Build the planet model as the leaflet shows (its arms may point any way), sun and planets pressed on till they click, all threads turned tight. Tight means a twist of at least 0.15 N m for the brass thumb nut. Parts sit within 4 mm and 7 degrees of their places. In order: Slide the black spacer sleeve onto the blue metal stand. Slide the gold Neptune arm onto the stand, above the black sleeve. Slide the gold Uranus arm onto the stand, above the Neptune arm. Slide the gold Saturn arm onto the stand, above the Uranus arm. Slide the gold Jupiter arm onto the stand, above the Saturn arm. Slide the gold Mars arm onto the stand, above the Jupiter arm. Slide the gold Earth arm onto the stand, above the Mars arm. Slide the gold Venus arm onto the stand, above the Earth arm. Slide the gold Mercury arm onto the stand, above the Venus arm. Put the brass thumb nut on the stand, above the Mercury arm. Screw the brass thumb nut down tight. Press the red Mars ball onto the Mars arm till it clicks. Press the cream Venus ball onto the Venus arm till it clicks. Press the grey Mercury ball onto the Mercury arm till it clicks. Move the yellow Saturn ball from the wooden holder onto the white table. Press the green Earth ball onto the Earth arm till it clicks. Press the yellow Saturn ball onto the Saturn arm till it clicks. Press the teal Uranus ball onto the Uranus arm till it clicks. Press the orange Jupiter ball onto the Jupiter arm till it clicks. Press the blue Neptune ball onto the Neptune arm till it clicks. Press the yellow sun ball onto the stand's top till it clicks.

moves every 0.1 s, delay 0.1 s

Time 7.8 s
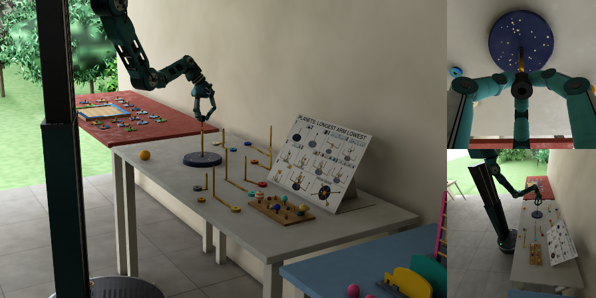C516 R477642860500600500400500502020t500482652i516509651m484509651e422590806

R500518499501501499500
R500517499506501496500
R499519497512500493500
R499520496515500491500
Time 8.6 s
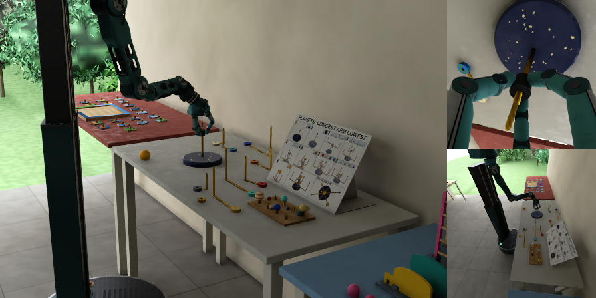C516 R476660859517595527401516505020t500482652i515509650m482510652e411598791

R500524497514500492500i492496497m514492492
R500523498509500495500
R501524499
R501524500i493497498m516491491
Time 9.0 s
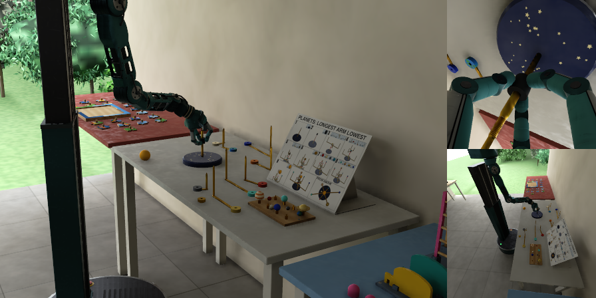C516 R476669859525588541403524508021t500482652i514508649m481511653e409599787

R501523500i493498499m515491492
R501521500i493498499m515491492
R501519499i493498499m515490492
R501514499i493498498m515490491
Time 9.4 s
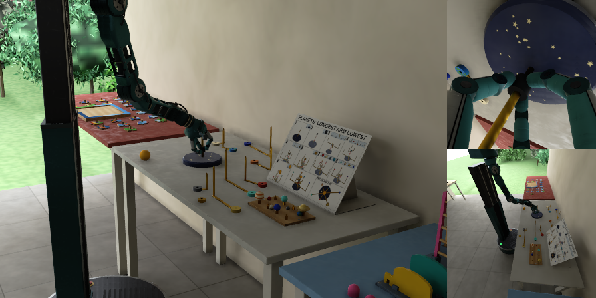C516 R476679859525588541403524508021t500482652i514508650m481511653e412597792

R501510499i493498498m516490491
R501506500i493498499m515490492
Ri493499499m515490491
Rt499510495i493499499m516489491
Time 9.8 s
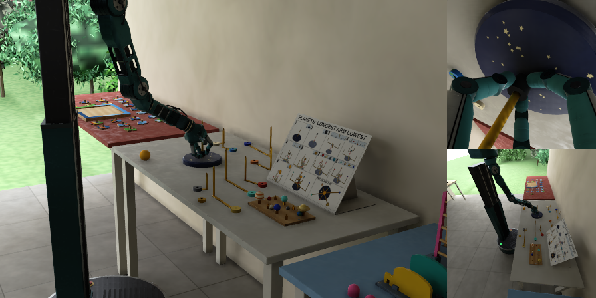C516 R476682859525588541403524508021t500482652i514508649m481511653e414597794

Rt499510495i493499499m516489491
Rt499510495i493499499m515489491
R500500500t499510495i493499499m515489491
Ri493499500m515489491
Rt499510495i494499499m516489490
Rt499509496i495500500m514490492
Rt500504498i498500499m506496497
Rt500499500i500500499m499500500
Rt500499500i501500500m499501500
R501500500t500498500i502501501m499501500
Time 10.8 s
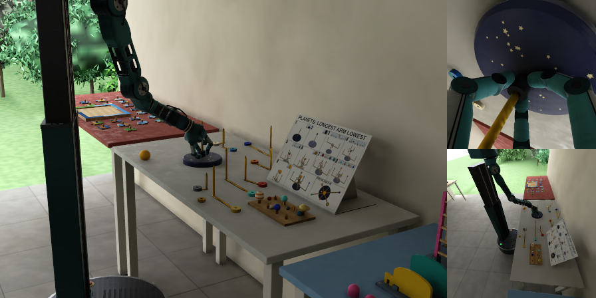C516 R476682859525588541403524508022t500481652i515509649m481511653e414597794

Rt500498500i502501501m498501500
R501500501500500500500t500495500i505503501m497502500
Rt500492500i511506502m494504499
R500500500t500492500i514508503
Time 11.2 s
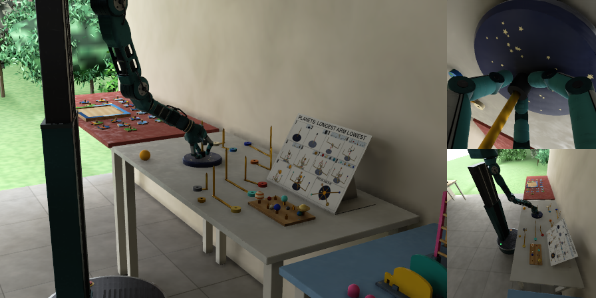C516 R476682859525588541403524508029t500477652i517510649m478513653e414596794

Ri515509503
Ri516509504m499501500
R499498497i516509504
R499492497i517510504
